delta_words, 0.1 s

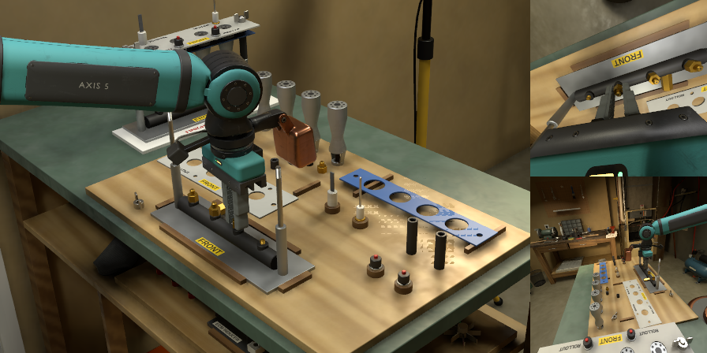R -76 685 1111, 0 100 0, -55 0 83, 15. Camera 1608, -2 48 87, 100 5 0

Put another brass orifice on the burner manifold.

R right 1 down 1 away 1 ccw 20 open 15
